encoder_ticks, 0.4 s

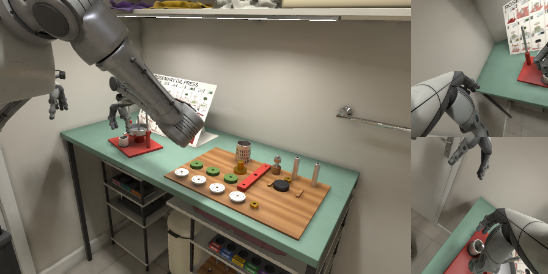R joints 33 25 -55 114 47 -68 -6, 490 38 961, 0 0 -100, 19 98 0, 66, tips 12 10 134, 26 91 136, 6 94 135, -11 43 71. L joints -6 13 -36 144 -30 -114 55, 370 238 1031, 0 0 -100, -82 -57 1, 104, tips 9 10 133, 25 -112 135, 6 -113 135, -11 -113 131. Torso joints 904. Base. Camera -315 -719 1370, 84 38 -38, 43 -90 3
2422,2338,1417,3340,2579,1272,1980,66,12,10,134,26,91,136,6,94,135,-11,43,71,1975,2201,1640,3684,1704,747,2670,104,9,10,133,25,-112,135,6,-113,135,-11,-113,131,904,0,0,2048

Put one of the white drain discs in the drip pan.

2277,2453,1469,3460,2500,1290,2038,51,12,18,134,26,87,135,6,89,135,-11,43,70,1976,2201,1640,3683,1703,747,2670,104,9,10,133,25,-112,135,6,-113,135,-11,-113,131,904,0,0,2048
